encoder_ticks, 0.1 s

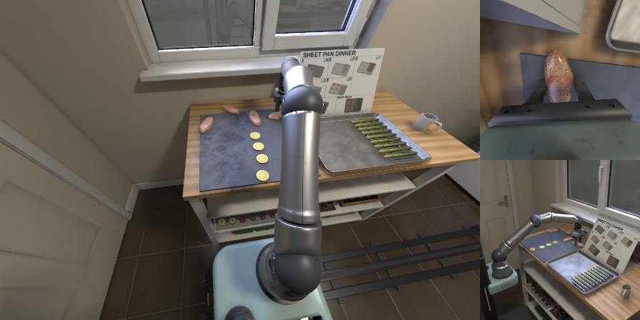R joints 11 48 -8 55 6 77 60, 682 -171 23, 0 0 -100, -98 -21 0, 54. Torso joints 351. Base. Head -8 51. Camera 8 139 518, 63 -9 -77, -15 -99 0
2177,2591,1962,2678,2111,2928,2734,54,351,0,0,2048,1952,2625

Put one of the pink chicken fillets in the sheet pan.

2178,2585,1962,2657,2110,2956,2730,50,352,0,0,2048,1953,2625
